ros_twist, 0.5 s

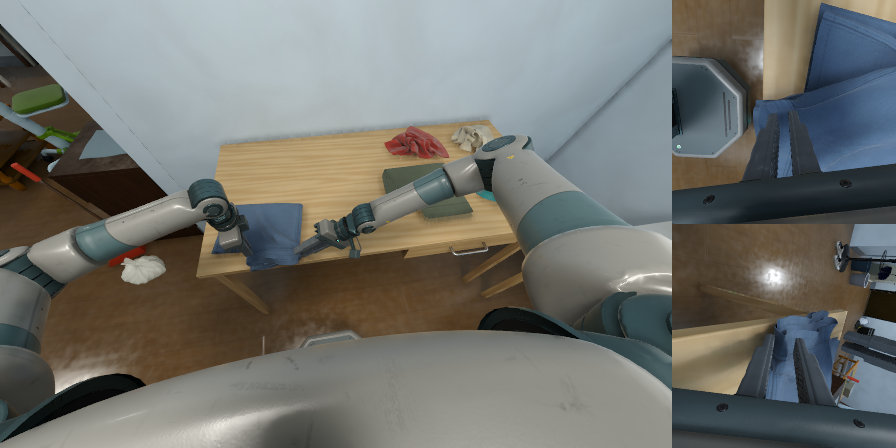R 465 56 836, 1 79 -62, 0 62 79, 26. L 481 224 872, 0 0 -100, 98 20 0, 13. Base. Head -9 57. Camera 125 -10 1525, 53 -8 -84, -15 -99 0

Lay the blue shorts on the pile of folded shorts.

right_twist: {linear: {x: -0.004, y: -0.055, z: 0.078}, angular: {x: -0.32, y: 0.03, z: -0.22}}
right_gripper: {position: 0.026}
left_twist: {linear: {x: 0.000, y: -0.001, z: 0.000}, angular: {x: 0.00, y: 0.00, z: 0.00}}
left_gripper: {position: 0.013}
cmd_vel: {linear: {x: 0.000, y: 0.000}, angular: {z: 0.000}}
head: {pan: 0.00, tilt: 0.00}
